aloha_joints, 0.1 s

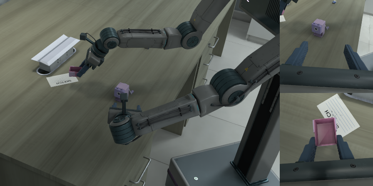R joints 23 6 73 -7 -64 22, 722 -338 82, 53 -21 -83, -37 -93 0, 40. L joints 47 -4 27 61 -104 67, 643 15 146, -40 -85 -34, -91 43 0, 74. Torso joints 851. Camera 1055 957 1013, -35 -71 -61, -93 37 10
[0.819, -0.066, 0.478, 1.072, -1.816, 1.175, 0.67, 0.407, 0.103, 1.278, -0.119, -1.120, 0.384, 0.36, 0.851]

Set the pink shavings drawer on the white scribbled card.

[0.819, -0.066, 0.478, 1.072, -1.816, 1.175, 0.67, 0.500, 0.111, 1.092, -0.210, -1.069, 0.568, 0.32, 0.851]
